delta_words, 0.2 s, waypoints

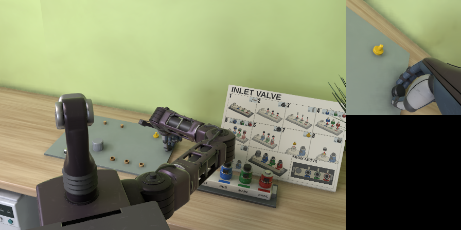R 27 855 1214, 0 100 0, 46 0 89, 21, tips 13 21 105, 20 54 106, 6 55 105, -8 34 56, -18 33 50. Base. Camera 877, 2 51 86, 100 -5 0

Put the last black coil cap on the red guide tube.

R left 1 up 4 near 1 close 15t500500500i500497499m500496500r500500499l500500500
